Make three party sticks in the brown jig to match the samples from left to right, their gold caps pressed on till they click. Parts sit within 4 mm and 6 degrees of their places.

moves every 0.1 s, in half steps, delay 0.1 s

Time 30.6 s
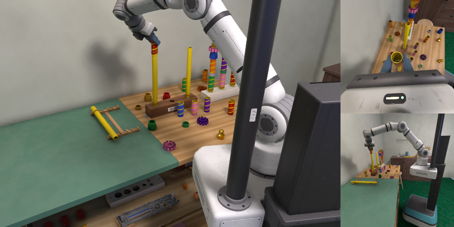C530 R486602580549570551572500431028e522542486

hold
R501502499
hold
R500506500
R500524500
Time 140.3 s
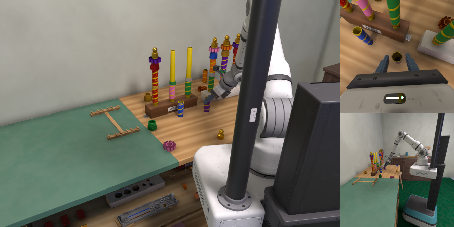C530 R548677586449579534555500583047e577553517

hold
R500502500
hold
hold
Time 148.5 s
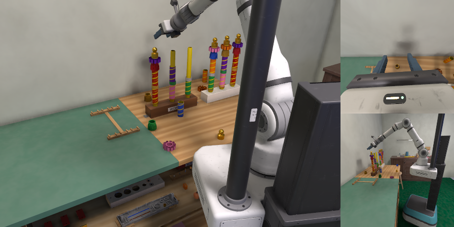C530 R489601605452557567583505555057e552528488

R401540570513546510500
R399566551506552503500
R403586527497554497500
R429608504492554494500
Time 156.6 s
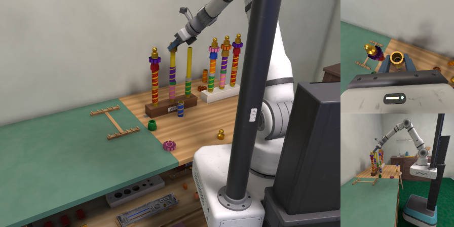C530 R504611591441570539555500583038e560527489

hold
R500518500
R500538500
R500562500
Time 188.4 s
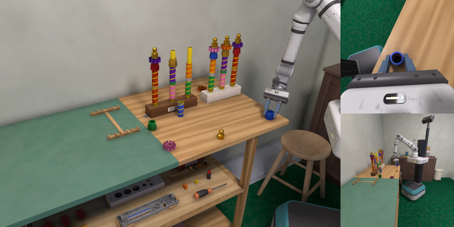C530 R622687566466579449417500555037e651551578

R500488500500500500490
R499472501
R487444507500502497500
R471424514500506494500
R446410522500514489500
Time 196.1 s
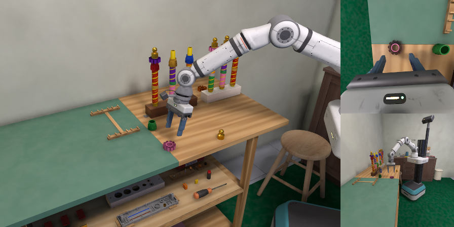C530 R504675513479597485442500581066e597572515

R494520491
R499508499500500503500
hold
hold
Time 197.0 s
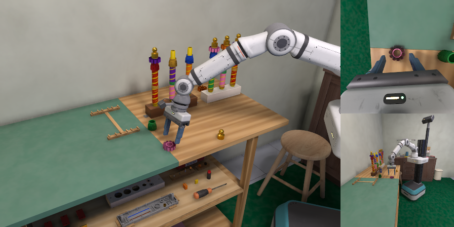C530 R501682510479597485441499580066e594579513

R493532493
R494524494500500500477
R497514497
R499506499
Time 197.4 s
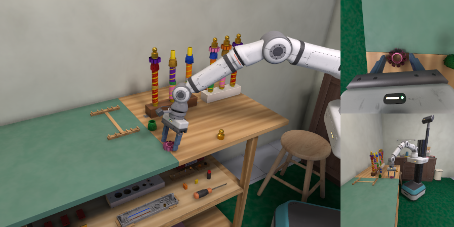C530 R500689509479597485441500581066e592586512

R500502500
hold
hold
hold
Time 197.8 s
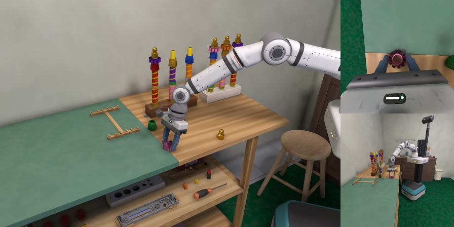C530 R499689509479597485441500581049e592586512

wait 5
R500502500500500500497
hold
R500502500500500500496
R500502500500500500508
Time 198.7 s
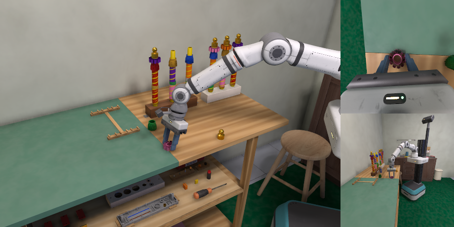C530 R499689509479597485441500581044e592586512

R500502500500500500490
hold
hold
hold
R501502499500500500504
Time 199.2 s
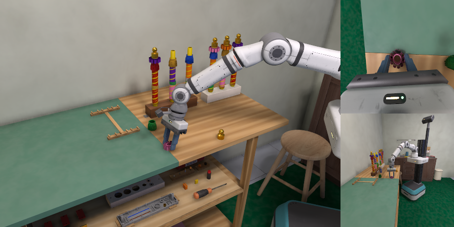C530 R499689509479597485441500581039e592586512

hold
hold
hold
hold
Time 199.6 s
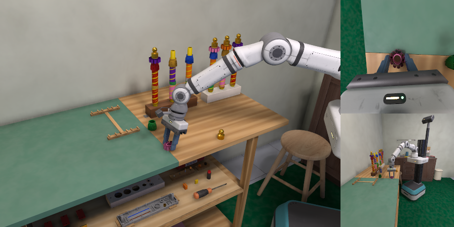C530 R499689509479597485441500581043e592586512

R500502500500500500497
hold
R500502500500500500508
hold
R500502500500500500490
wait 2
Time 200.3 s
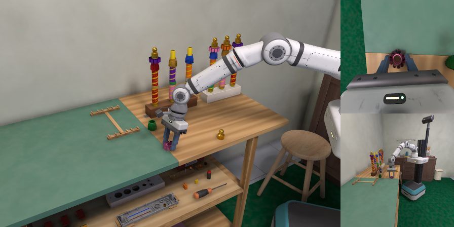C530 R499689509479597485441500581043e592586512

hold
R500502500500500500503
hold
hold
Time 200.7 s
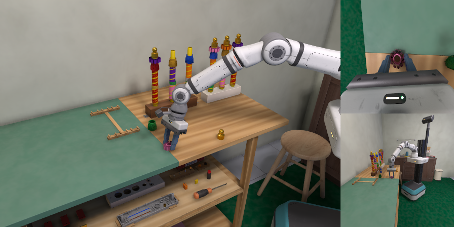C530 R499689509479597485441500581042e592586512

hold
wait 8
R500488500
R503470503
R508444517499502499500
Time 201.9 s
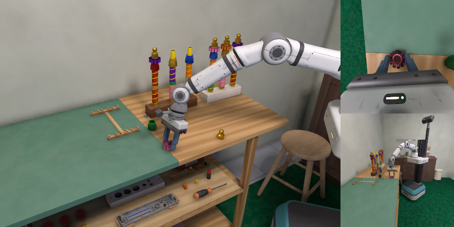C530 R499688509479597485441500581044e592586512

R516424534497504494500
R527414563497508491500
R540416584496510487500
R546418597496512487500
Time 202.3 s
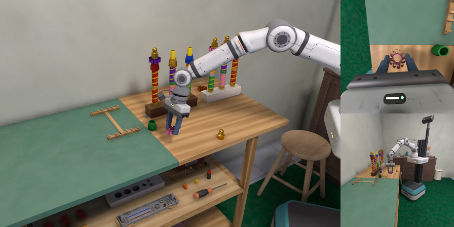C530 R503672518482597484444503583044e595576516

R549420600496512487500
R551420598499512490500
R549422597500512492500
R546420597501514496500
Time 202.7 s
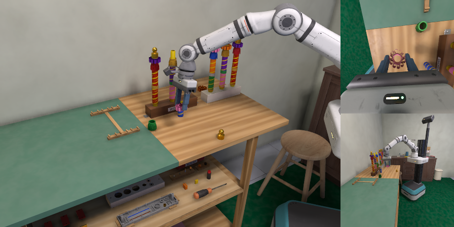C530 R514656538488598483452509587044e602564526

R546420597503514497500
R548418598504514499500
R549420597507514499500
R551420598507514499500
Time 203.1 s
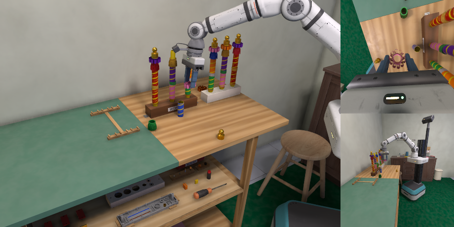C530 R524639558488598486461508592044e611553534

R552422597506514500500
R555424600506514500500
R555426600504514501500
R546426603504518504500
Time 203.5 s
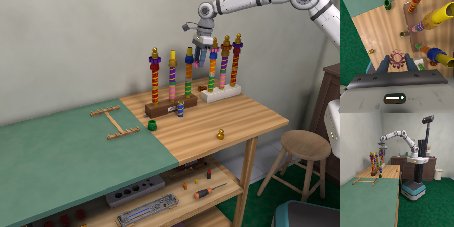C530 R535623578487599492470504595044e621545540

R536430604503520509500
R514444601503522514500
R493462590503522517500
R476486559501516513500
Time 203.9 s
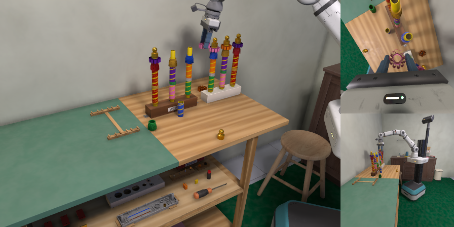C530 R540609598478598496484501599044e628542547

R473504526
R482510504
R492506500
hold
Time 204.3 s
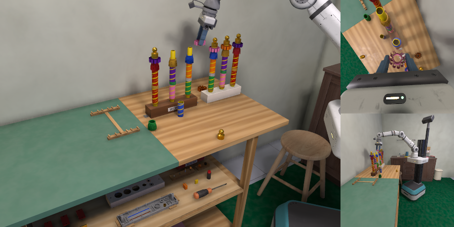C530 R536609604475597497489500599044e626546551

hold
hold
hold
R490502498
R477504497
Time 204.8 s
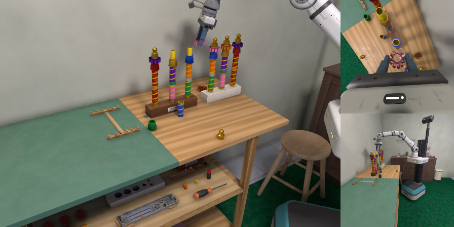C530 R536609604474597497489500599044e626547551

R461508494
R453508492
R458506494
R468506495
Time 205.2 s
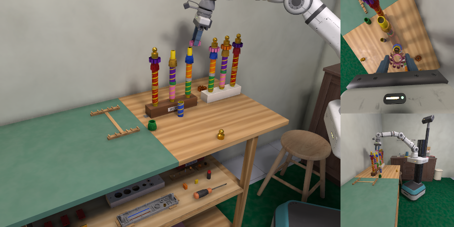C530 R529610603475597497489500599044e621553552

R483510497
R494514500501500501500
R501516501
R503516500
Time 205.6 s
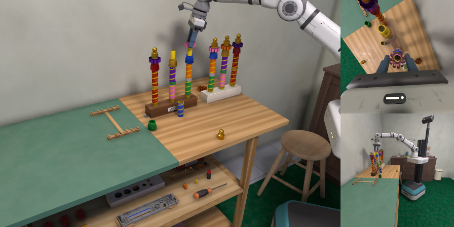C530 R525611602474597497489500599044e617558553

R501512501
hold
R500504500
hold
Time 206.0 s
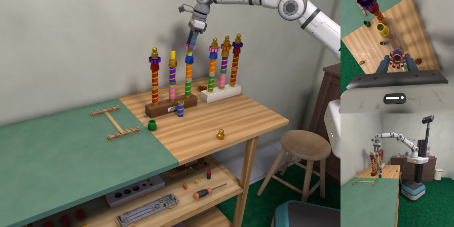C530 R525613602474597498489499599046e618557553

hold
hold
R500528500500500500497
R500550500
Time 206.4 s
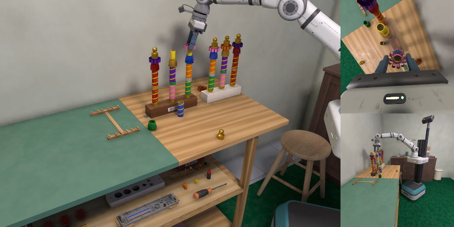C530 R525613602474597498489499599050e618557552

R500546500500500500508
R501522501500500500516
R503506500
hold
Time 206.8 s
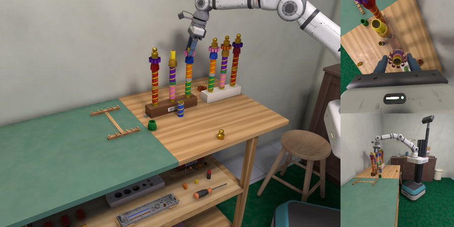C530 R525621602474597498489499599060e617558553

hold
hold
hold
R501488499
R504470501
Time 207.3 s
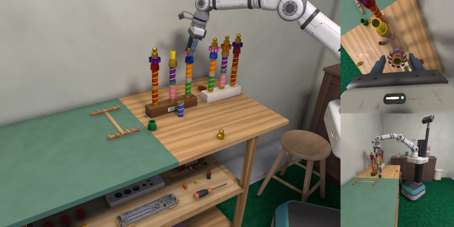C530 R525621602474597498489499599066e617558553

R510440510
R519424526500502500500
R534448564499506501500
R549492600497508503482
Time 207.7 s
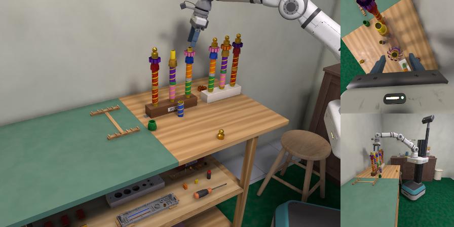C530 R527608606474597498490499599066e619557553

R557534623499506504500
R560554620499504504500
R562564610498500507500
R563570603497494508500
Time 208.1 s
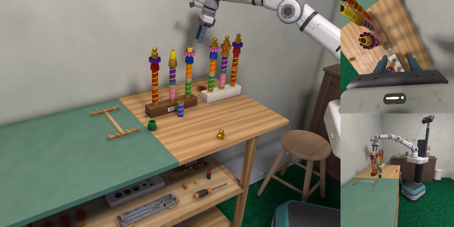C530 R539614629471596497494501600051e623563565

R563582594498482513500
R565592582500470514500
R568598570501466513500
R571602562501468513500
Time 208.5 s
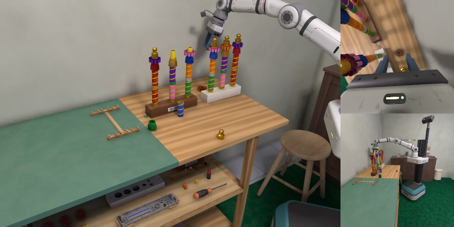C530 R552631647464593491479501598048e630572578

R577604551501472513500
R584606538498478510500
R587606527497482508500
R586606517494486508500
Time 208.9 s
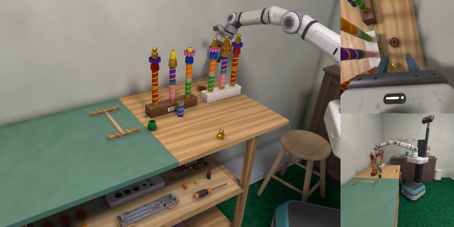C530 R568652657459590484461499592048e638580587

R573602507494492508500
R555592500496496507500
R530572493
R511550495
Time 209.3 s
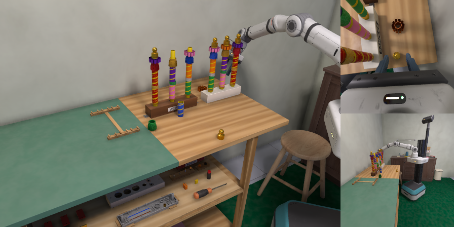C530 R582672658455587478456500590048e645585593

R500524497
hold
hold
hold
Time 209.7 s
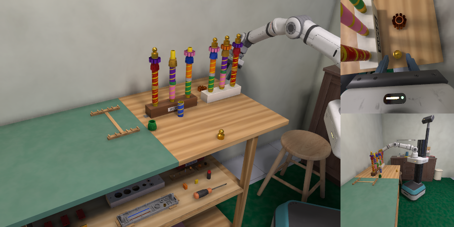C530 R582676657455587479456500590048e645588594

hold
R494522497
R487542493
R483554491
R485546493
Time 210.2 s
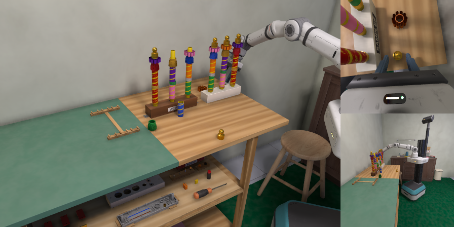C530 R581681657455587479456500590048e645590594

R489536494
R490528496500500500473
R494518497
hold
